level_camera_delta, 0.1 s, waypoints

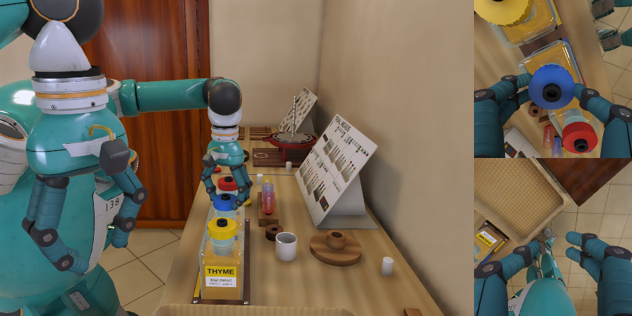R -148 207 303, 1 100 -1, -67 0 -74, 32, tips 0 -25 145, 12 24 146, -12 24 146. L -27 355 709, -1 100 -1, -86 0 50, 48, tips 0 33 145, 12 -33 146, -12 -33 146. Base. Camera 544, 0 34 94, 100 0 0

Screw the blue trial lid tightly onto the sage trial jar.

R501500500499500500499t500501500i500500500m500500500 L501502501500520500485t500471491i500521494m500522494 B500501500
